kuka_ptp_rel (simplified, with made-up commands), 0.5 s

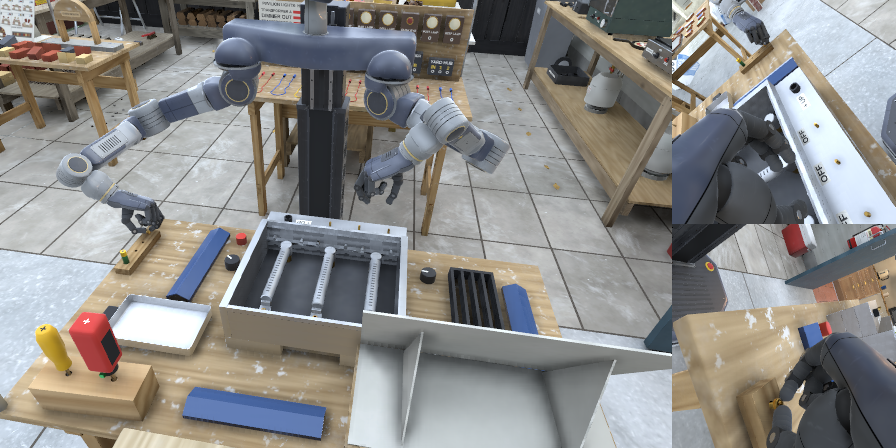R joints 77 68 -85 65 112 -101 -138, 408 -384 27, 28 27 -92, -53 84 9, 0, tips 17 35 106, 19 55 108, 6 43 70, -10 41 62, -22 39 57. L joints 62 78 -59 98 112 -100 -49, 400 221 223, 0 0 -100, 0 100 0, 35, tips 15 -22 124, 24 -72 125, 6 -72 125, -10 -40 66, -21 -39 59. Torso joints 523. Base. Camera 1217 229 761, -79 -10 -61, -15 99 4

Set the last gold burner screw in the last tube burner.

R: PTP_REL {A1 0.39, A2 2.98, A3 0.88, A4 1.97, A5 2.87, A6 -1.18, A7 2.65}
R: SET_thumb({thumb_x 0.2, thumb_y 1.2, thumb_z 0.7})
L: PTP_REL {A1 -0.02, A2 0.07, A3 0.06, A4 -0.03, A5 0.07, A6 -0.04, A7 0.04}
L: GRIP(34.7)
